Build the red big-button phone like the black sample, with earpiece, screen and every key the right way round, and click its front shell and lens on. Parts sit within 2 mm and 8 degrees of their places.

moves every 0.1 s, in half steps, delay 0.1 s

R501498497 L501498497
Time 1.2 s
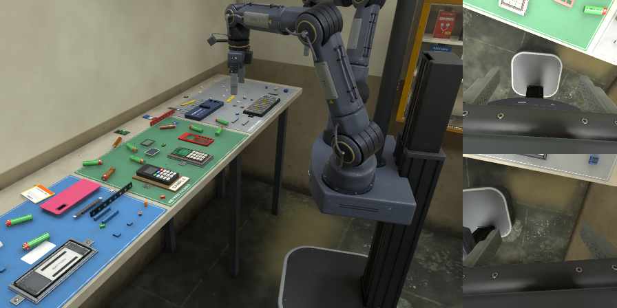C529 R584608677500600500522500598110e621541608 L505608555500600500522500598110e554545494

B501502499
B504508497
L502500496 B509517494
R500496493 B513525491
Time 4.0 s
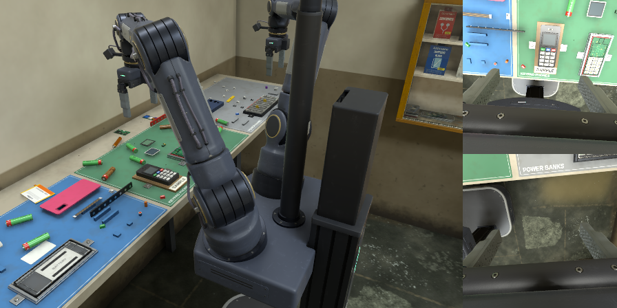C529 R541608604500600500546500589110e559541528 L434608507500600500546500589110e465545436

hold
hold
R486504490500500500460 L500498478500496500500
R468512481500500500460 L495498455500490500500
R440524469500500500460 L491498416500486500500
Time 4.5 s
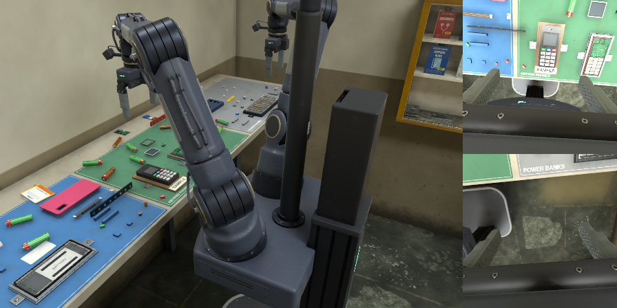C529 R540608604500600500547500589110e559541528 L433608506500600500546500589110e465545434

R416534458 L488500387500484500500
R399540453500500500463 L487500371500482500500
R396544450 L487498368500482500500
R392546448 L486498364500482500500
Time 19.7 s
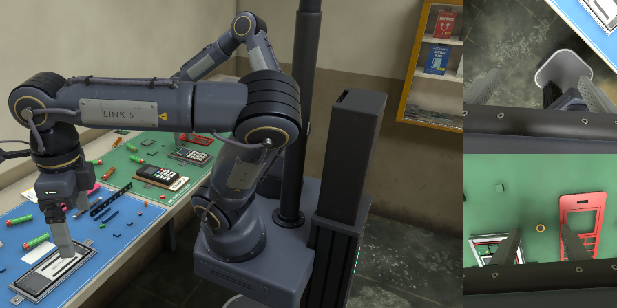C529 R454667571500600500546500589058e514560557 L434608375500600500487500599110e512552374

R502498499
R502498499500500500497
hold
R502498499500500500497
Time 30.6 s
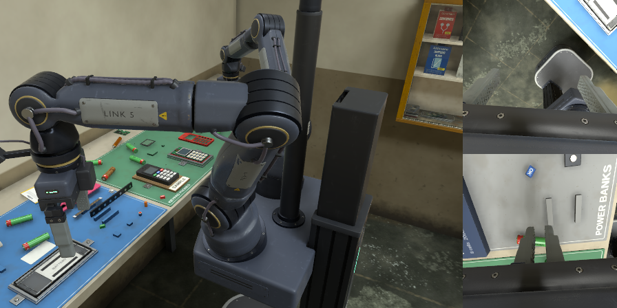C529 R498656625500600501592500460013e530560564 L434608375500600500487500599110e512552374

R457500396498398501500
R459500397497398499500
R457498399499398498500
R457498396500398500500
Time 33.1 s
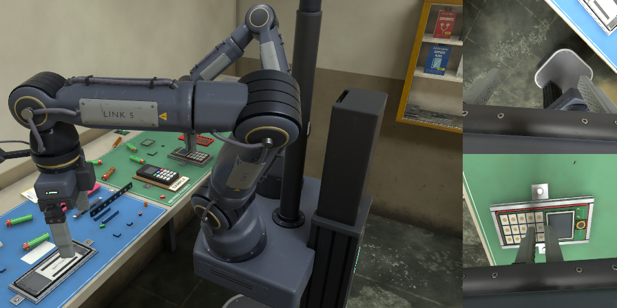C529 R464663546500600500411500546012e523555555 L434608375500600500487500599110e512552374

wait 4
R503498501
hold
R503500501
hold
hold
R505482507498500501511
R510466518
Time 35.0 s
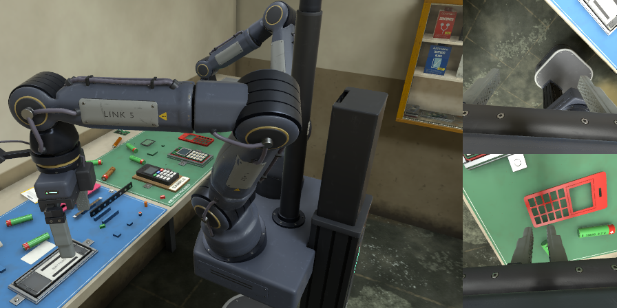C529 R480656583500600500424500566019e539553557 L434608375500600500487500599110e512552374

R552500622501526502500
R553500619502526499500
R554498621502526499500
R553500619500524500500
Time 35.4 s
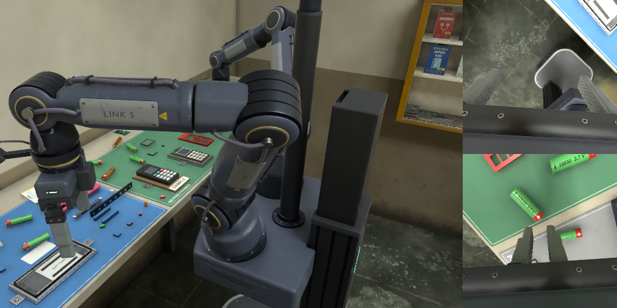C529 R491656609500600500439500579019e540558563 L434608375500600500487500599110e512552374

R553504624501526502500e503552551
R551512620503526501500e500562553
R545526600502520499500
R534540578502514499500
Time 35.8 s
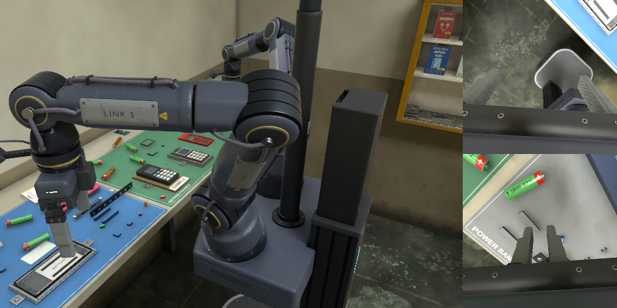C529 R502657635500600500455500589019e540569573 L434608375500600500487500599110e512552374

R519540545503508501500
R507532517
R501518502
R501504497500500500500
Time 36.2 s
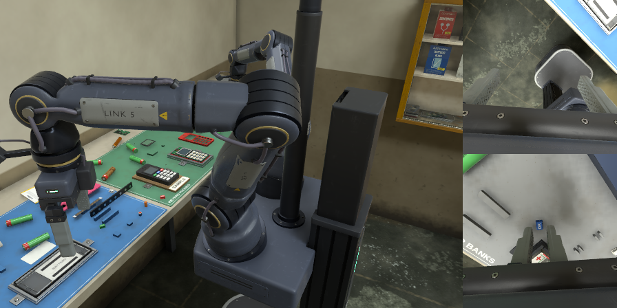C529 R507665646500600500461500592019e539579580 L434608375500600500487500599110e512552374

hold
hold
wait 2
R499498498
hold
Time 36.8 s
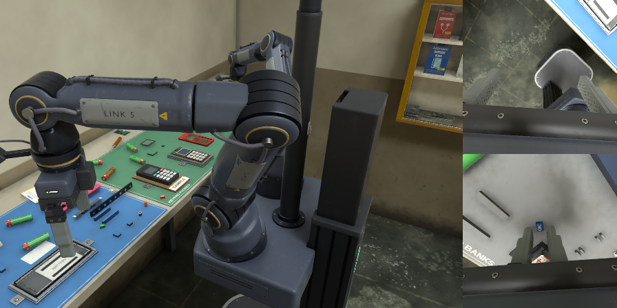C529 R507666646500600500461500592019e539579580 L434608375500600500487500599110e512552374

R501498497
hold
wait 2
R502506499
R502514499
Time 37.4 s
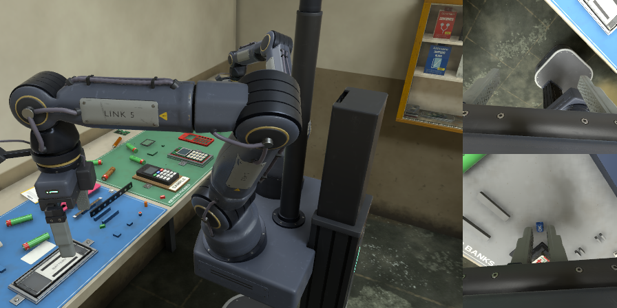C529 R507666646500600500461500592019e539579580 L434608375500600500487500599110e512552374

R502518499
R502514499
hold
R501502497
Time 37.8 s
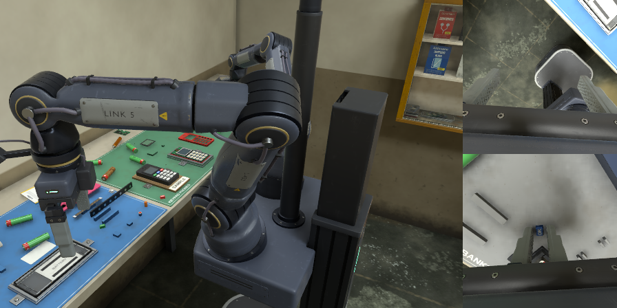C529 R507669646500600500461500592019e538580581 L434608375500600500487500599110e512552374

hold
hold
R500496500500500500490
hold
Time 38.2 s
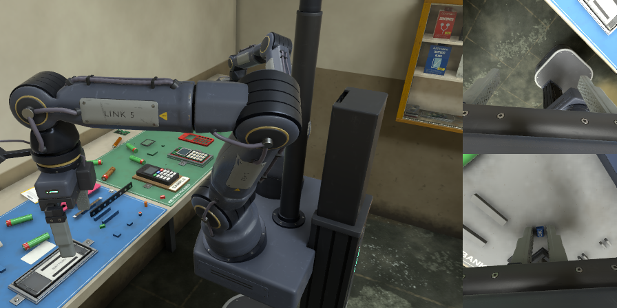C529 R507670646500600500461500592019e538580581 L434608375500600500487500599110e512552374

R502498499
hold
R502500499500500500497
hold
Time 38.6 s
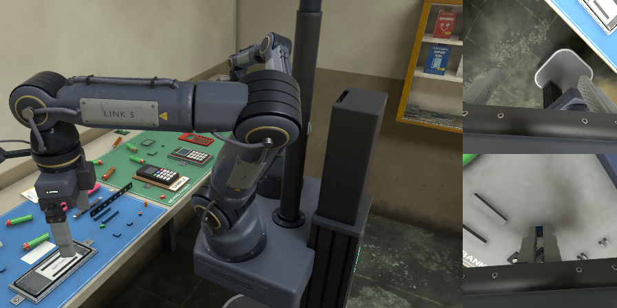C529 R507670646500600500461500592009e538581581 L434608375500600500487500599110e512552374

hold
R501480497
R498460489500504500500
R484440460500520500500
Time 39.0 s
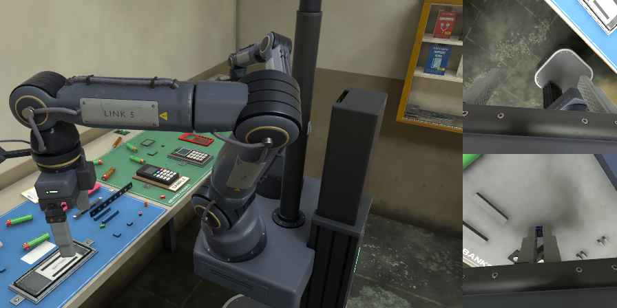C529 R507667646500600500461500592008e538580581 L434608375500600500487500599110e512552374

R471432426500540500500
R459450397502562499500
R452474380500576500500
R448490375500582500500
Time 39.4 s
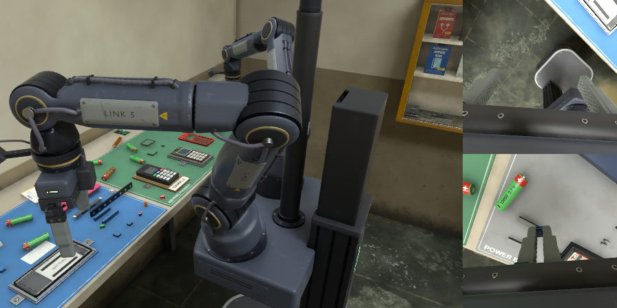C529 R500656629500600500494500600008e538566571 L434608375500600500487500599110e512552374

R447496374500584500500
R448498375498584501500
R450500374498584501500
R449500373498586501500
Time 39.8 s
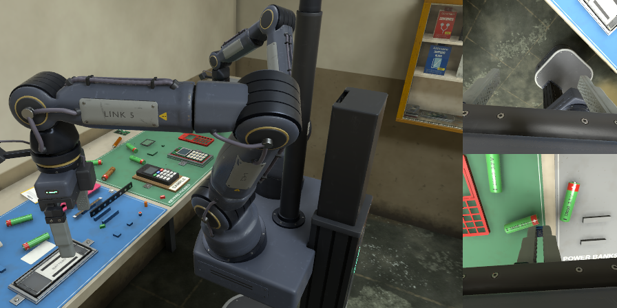C529 R488656603500600501552500585008e536555559 L434608375500600500487500599110e512552374

R447498374500586500500
R448498378500582500500
R448500375498584501500
R449500377498584501500
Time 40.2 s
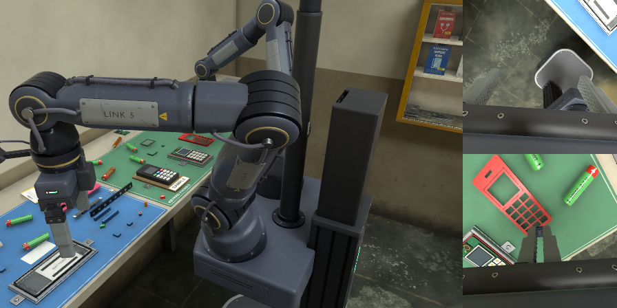C529 R477656576500600501592499540008e532549549 L434608375500600500487500599110e512552374

R449504377498586501500
R456514390498584501500e458496478
R464524408498580501500e453502481
R478528443498562501500
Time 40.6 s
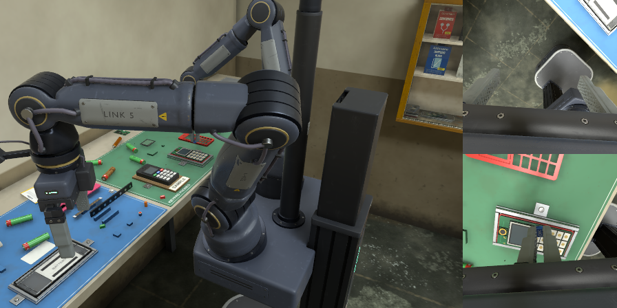C529 R466658552500600501598500479008e525547543 L434608374500600500487500599110e512552374

R489528474498544501500
R498516494500522500500
R502506499500508500500
hold
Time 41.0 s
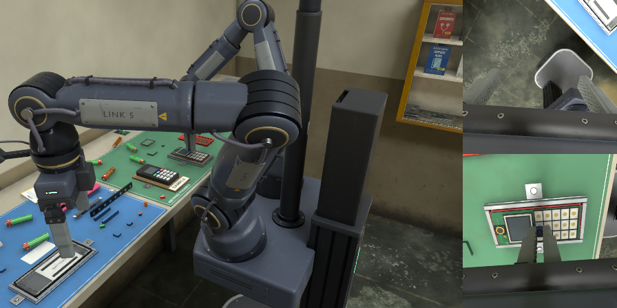C529 R464663546500600501589500454008e518548540 L434608375500600500487500599110e512552374

hold
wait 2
R502498503
R502500503
hold
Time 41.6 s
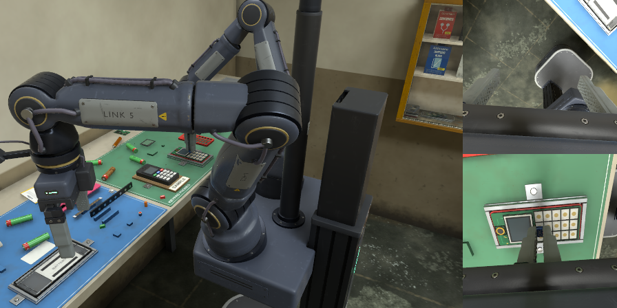C529 R464663546500600500589500454008e518548540 L434608375500600500487500599110e512552374

R503500501
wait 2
R503506501500498500500
R503512501
R503512501
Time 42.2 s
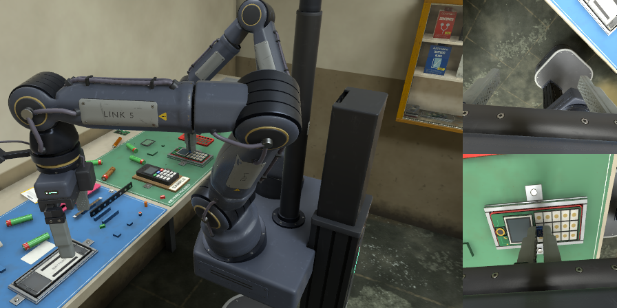C529 R464663546500600500589500454008e518548541 L434608375500600500487500599110e512552374

R501508502
R500504500
hold
hold
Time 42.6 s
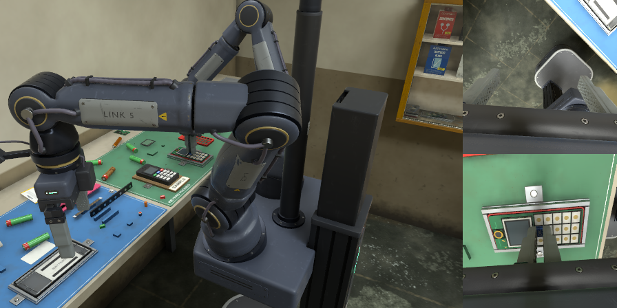C529 R464665546500600500589500454008e516549541 L434608375500600500487500599110e512552374

R503500501
R503500501500500500507 L502498499500500500460
L503498501500500500460
L503498501501500502460
hold
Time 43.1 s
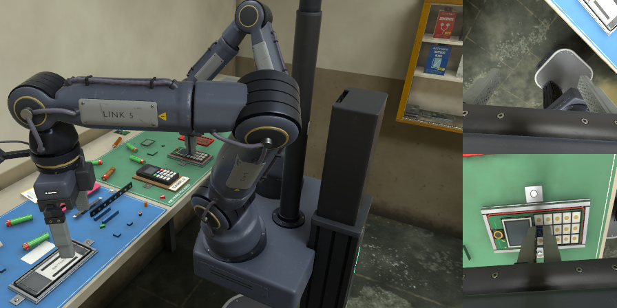C529 R464665546500600500589500454014e516549541 L434608375500600500487500599104e512552374

L503500501500500500460
L503500501500500500460
L503498501500500500460
L502498499500500500466
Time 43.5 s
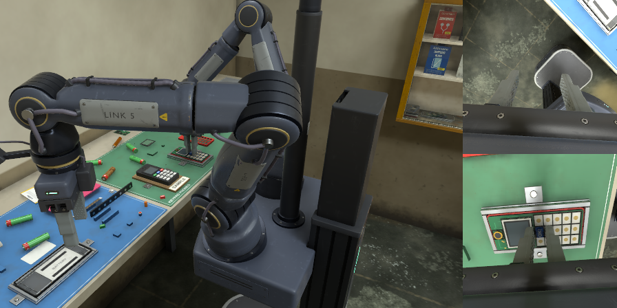C529 R464666546500600500589500454015e516549541 L434608375500600500487500599050e512552373

hold
hold
R502496499 L502500503500502500500
R503482501 L499504516500516500500
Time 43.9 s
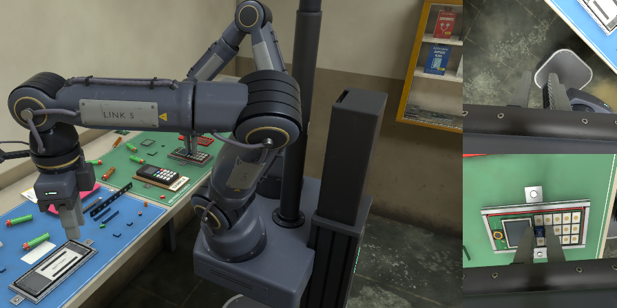C529 R464666546500600500589500454015e516549541 L434608374500600500487500599023e512552374

R509466503500498500500 L495512535498530501500
R536448517500488500500 L488524564498544501500
R568438531498478501500 L482534590500554500500
R591444544498470501500 L477540608500560500500
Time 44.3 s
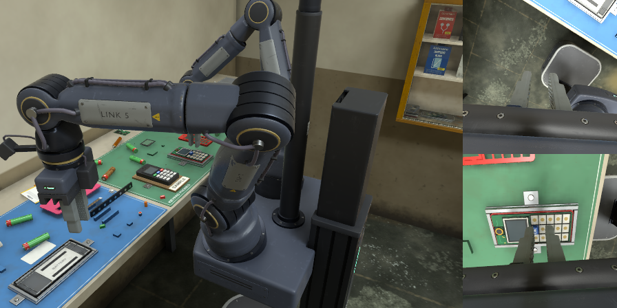C529 R469657549500600500592500460015e523546540 L431612384500600500512500599023e510552373

R604454550500462500500 L476544614501560502500
R608460552502458499500 L476544614501558502500
R611464552502458499500 L476546614500560500500
R613464551499458498500 L474546617500560500500
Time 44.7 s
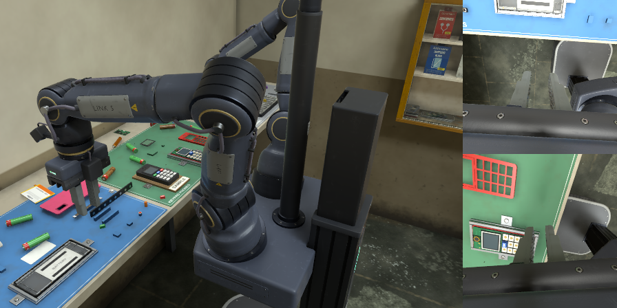C529 R490647559499600500599501486015e547543537 L426621408500600499553500585023e498548376

R611464552499458498500 L473546616501560502500
R612464554501456497500 L473546616503560501500
R612466554502458499500 L473546616503560501500
R608466552500458500500 L473544613501560502500
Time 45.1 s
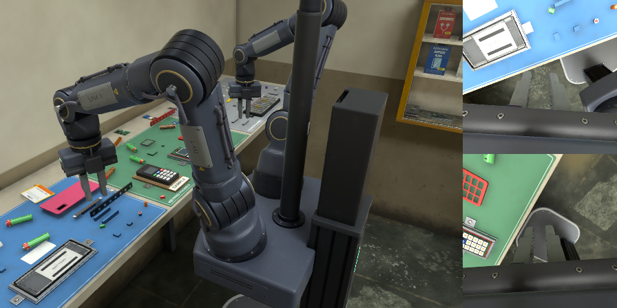C529 R514640570500600500598500518015e565543527 L421632433500600499584500553023e483542392

R608466552501460497500 L474544615501560502500
R601468547501466497500 L471546617501560502500
R585472539501474497500 L470546615501560502500e440514604
R558480528 L471544612503560501500e444524599
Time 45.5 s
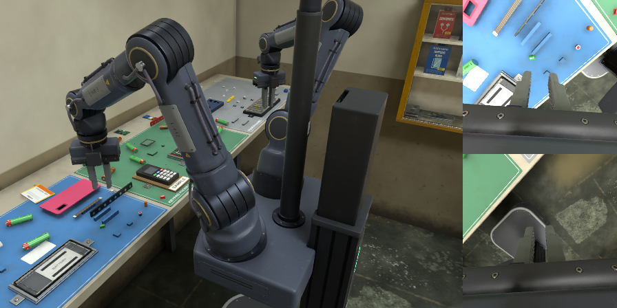C529 R536633580499600500590501543015e574544519 L415641457500600499599500512023e469542413

R536488517 L472546614503560501500
R517494508500500500500 L473554613501560502500
L475558605501558502500
L479562582503546501500
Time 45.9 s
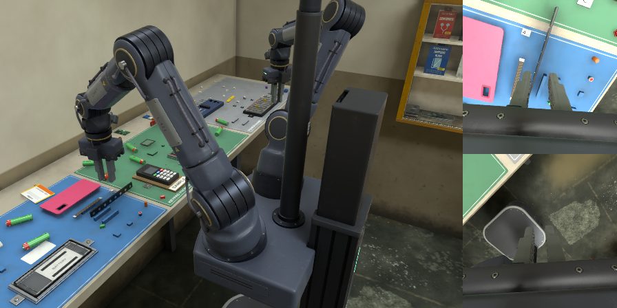C529 R542631584500600500589500546015e575544518 L410652482500600499595500468023e457548434

L483566560503534501500
L489552530501518502500
L495536511
L500516500
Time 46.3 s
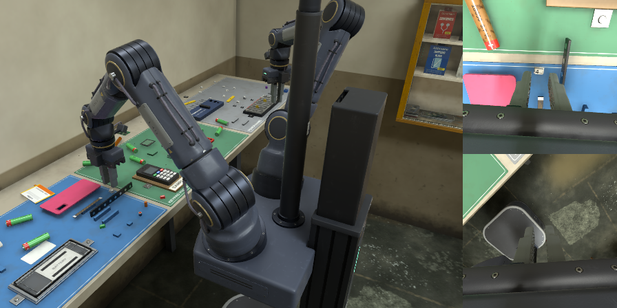C529 R542631584500600500589500546015e575544518 L407665493500600500586500449023e448558446

L501504497
hold
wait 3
R502498496 L501498497
R501498494 L499498496
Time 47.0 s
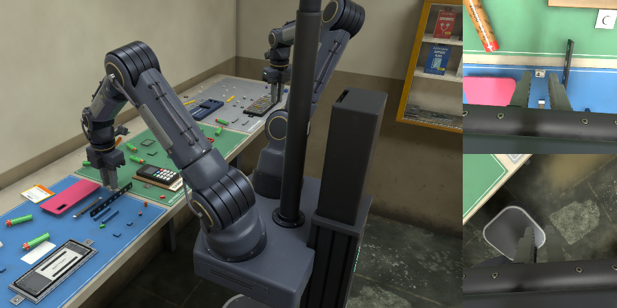C529 R542631584500600500589500546015e575544518 L407666493500600500586500449023e447558447

hold
L501500497
hold
hold
L502508499500502500500
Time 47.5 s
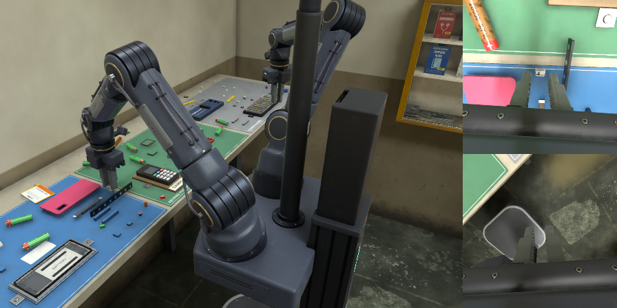C529 R542631583500600500589500546015e575544518 L406666493500600500586500449023e447558446

L503516498
L503518498500502500500
L501512497
L499506498
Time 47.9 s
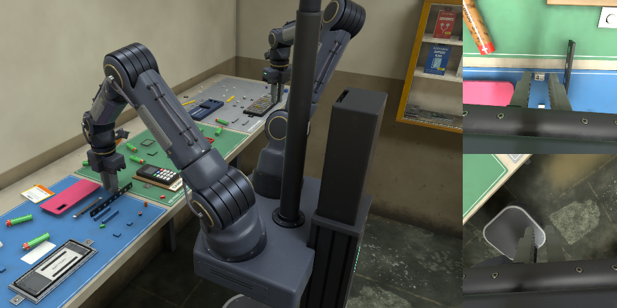C529 R542631583500600500589500546015e575544518 L407669493500600500585500448023e446560447

hold
L502500499
hold
hold
hold
L501498497500500500488
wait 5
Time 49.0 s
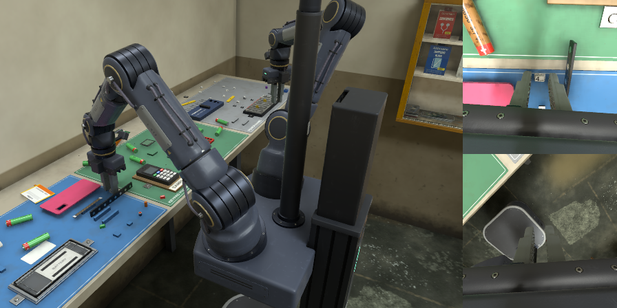C529 R542631583500600500589500546015e575544518 L407670493500600500585500448023e446560448

hold
hold
L502490499
L502472499
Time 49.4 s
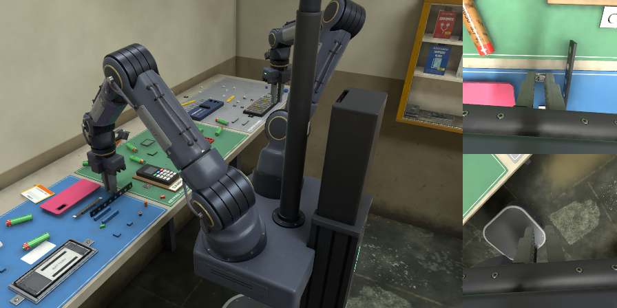C529 R542631583500600500589500546015e575544518 L407670493500600500585500448013e446560448

L518452512502490499500
L546436532500474500500
L573440554500454500500
L594460569500438500500
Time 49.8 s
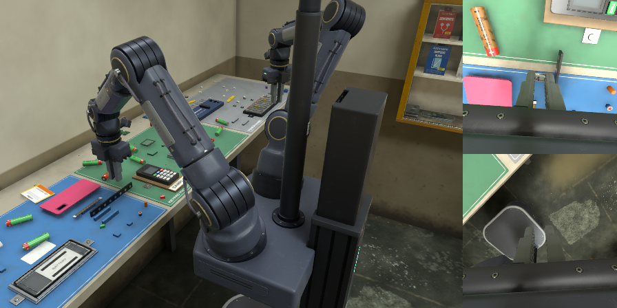C529 R542631583500600500589500546015e575544518 L413659497500600500591500459013e451556447

L603482575500428500500e572488555
L604494577500426500500e574496561
L606498580500426500500e575502563
L605500578500426500500e575508560
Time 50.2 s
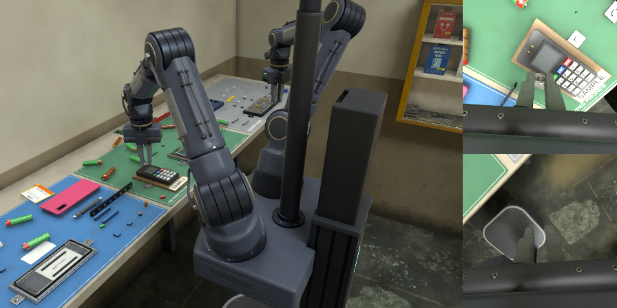C529 R542631583500600500589500546015e575545518 L434656514500600500599500510013e466553457

L604502577502426499500e576514557
L603502575502426499500
L600508572502424499500
L586518562500426500500
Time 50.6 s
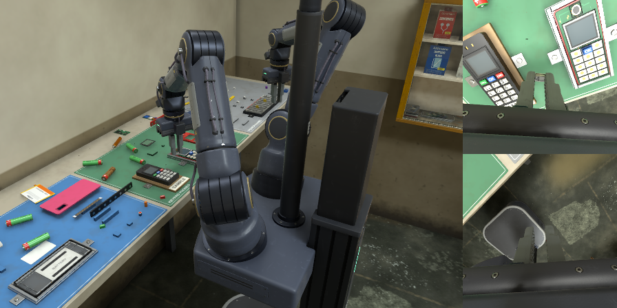C529 R542631583500600500589500546015e575544518 L457656531500600500580500560013e482555469

L562526545500436500500
L530528523502454499500
L509522506502474499500
L502512499502488499500
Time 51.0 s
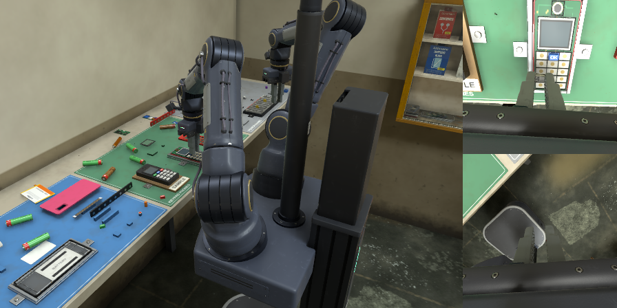C529 R542631583500600500589500546015e575544518 L468662539500600500549500587013e494561478

hold
hold
L501504497
L501510497
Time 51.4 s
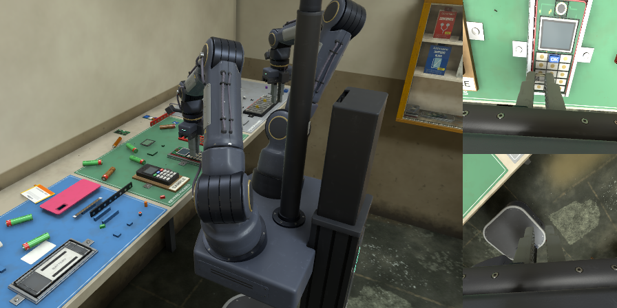C529 R542631583500600500589500546015e575544518 L468663539500600500546500589013e494562478

L502512499
L502510499
hold
hold
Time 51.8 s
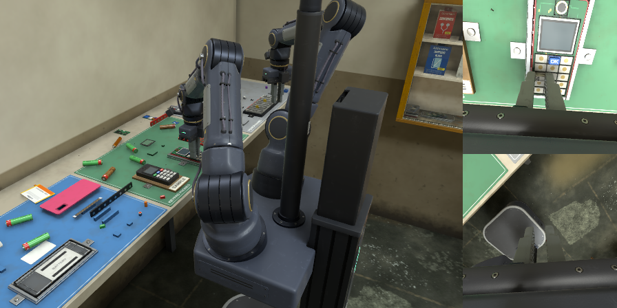C529 R542631583500600500589500546015e575544518 L468665539500600500546500589013e494563479

hold
L501500497500500500510
hold
hold
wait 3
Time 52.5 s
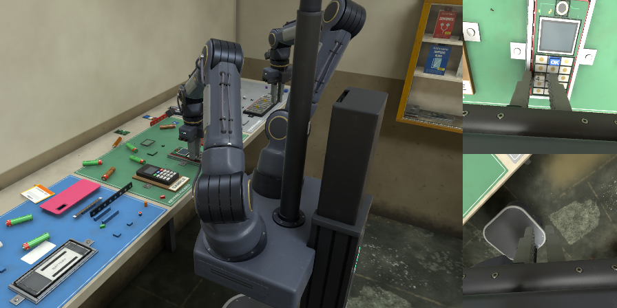C529 R542631583500600500589500546015e575544518 L468666539500600500546500589023e494563479

L499488496
L498472494
L485460474500502500500
L463454438500510500500
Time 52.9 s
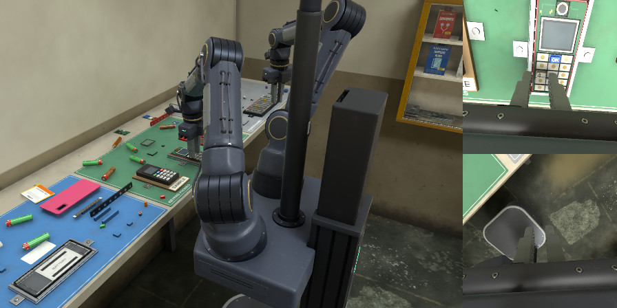C529 R542631583500600500589500546015e575544518 L467662539500600500547500588023e494562478

L444464408500516500500
L435478392500522500500e468452432
L433492388500526500500
L432498387500526500500
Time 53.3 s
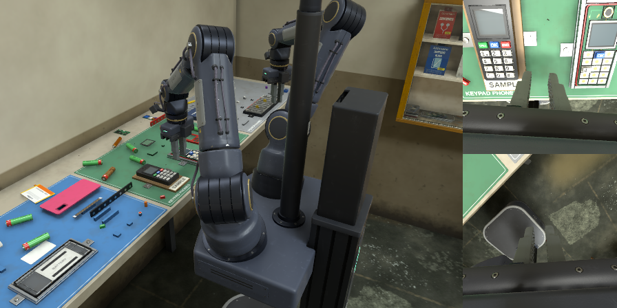C529 R542631583500600500589500546015e575544518 L455656519500600500558500582023e488552466

L433498388498526501500
L432498387498526501500
L432500387500526500500
L432500387500524500500
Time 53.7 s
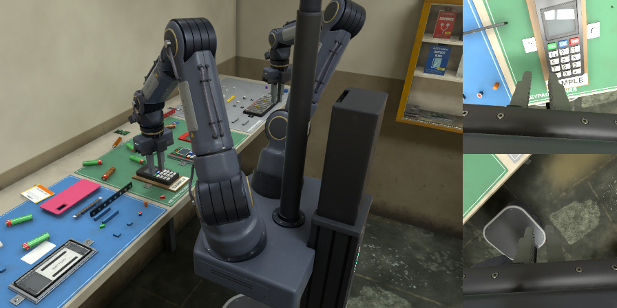C529 R542631583500600500589500546015e575544518 L441656496500600500573500569023e478546451

L431498385498526501500
L431498385498526501500e469492437
L433502388500526500500e470498443
L433508388500526500500
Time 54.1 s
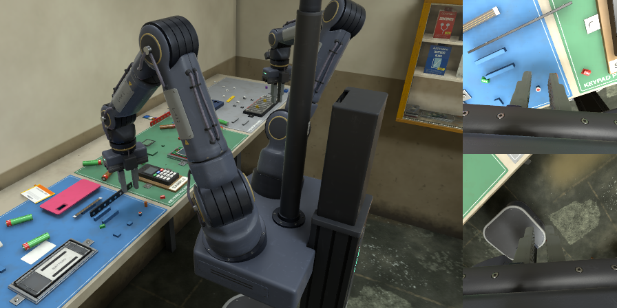C529 R542631583500600500589500546015e575544518 L426656472500600500584499554023e469543436

L440520398498522501500
L449536416498518501500
L467542445499512503500
L484538472
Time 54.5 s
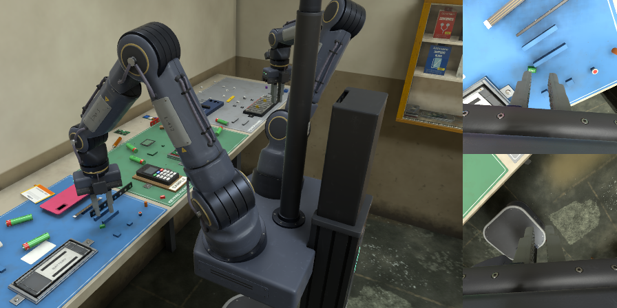C529 R542631583500600500589500546015e575544518 L413662452500600500591500540023e461545427

L496526491
L500510500500500500500
hold
L502500499
